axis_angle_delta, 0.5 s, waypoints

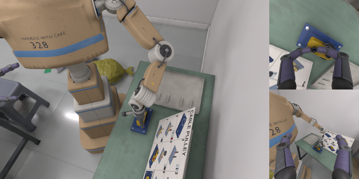R 301 -116 522, -13 99 -7, 99 13 0, 126, tips 0 -74 146, 0 74 147. L 346 289 55, 0 0 -100, -100 -4 0, 14, tips 0 15 130, 0 -15 131. Base. Camera 735 254 993, -54 4 -84, 20 98 -8

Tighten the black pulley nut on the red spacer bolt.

right position: 0.0 0.0 0.0
left position: 0.0 0.1 -0.1; rotation: 0.02 -0.13 -0.99 3.5; gripper: 0.0; thumb: 0.0 -0.2 -0.3; index: 0.0 0.8 -0.5
base: 0.0 0.0 0.0
